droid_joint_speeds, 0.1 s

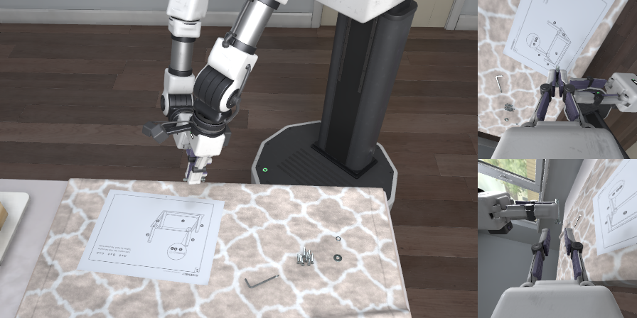R joints 90 -18 69 129 -77 85, 644 114 864, 38 93 0, 32 -13 -94, 26. L joints 118 -10 81 23 -22 148, 688 143 886, 27 -11 -96, -37 -93 0, 4. Torso joints 669. Camera 1017 666 1598, -44 -51 -74, -74 67 -2

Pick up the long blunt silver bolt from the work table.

[-0.07, -0.07, -0.23, 0.04, 0.14, 0.10, 0.73, 0.00, 0.00, 0.00, 0.00, 0.00, 0.00, 1.00, 0.000]
